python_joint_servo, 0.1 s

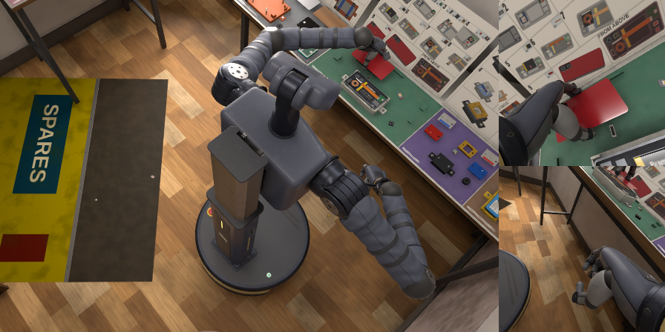R joints 4 68 -43 126 50 -37 13, 340 -200 698, -11 14 -98, 77 64 1, 15, tips 17 26 107, 17 68 108, 6 43 74, -10 40 66, -22 39 59. L joints 64 24 -64 77 38 -69 52, 687 102 830, 2 -9 -100, -100 -2 -2, 64, tips 15 -5 124, 24 -87 125, 6 -82 125, -10 -43 56, -22 -41 51. Torso joints 614. Base. Camera -400 -314 2164, 29 27 -92, 74 -67 4
right.servo_j([0.064, 1.187, -0.759, 2.198, 0.866, -0.639, 0.233])
right.gripper.move(0.015)
right.move_thumb(0.017, 0.026, 0.107)
right.move_index(0.017, 0.068, 0.108)
right.move_middle(0.006, 0.043, 0.074)
right.move_ring(-0.010, 0.040, 0.066)
right.move_little(-0.022, 0.039, 0.059)
left.servo_j([1.116, 0.416, -1.122, 1.350, 0.655, -1.205, 0.912])
left.gripper.move(0.064)
left.move_thumb(0.015, -0.005, 0.124)
left.move_index(0.024, -0.087, 0.125)
left.move_middle(0.006, -0.082, 0.125)
left.move_ring(-0.010, -0.043, 0.056)
left.move_little(-0.022, -0.041, 0.051)
torso.move(0.614)
base.move(0.000, 0.000, 0.000)

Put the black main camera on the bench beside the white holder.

right.move_ring(-0.010, 0.039, 0.066)
right.move_little(-0.021, 0.039, 0.059)
left.servo_j([1.112, 0.415, -1.123, 1.347, 0.651, -1.199, 0.913])
left.gripper.move(0.050)
left.move_thumb(0.017, -0.015, 0.124)
left.move_index(0.023, -0.080, 0.125)
left.move_ring(-0.011, -0.043, 0.056)
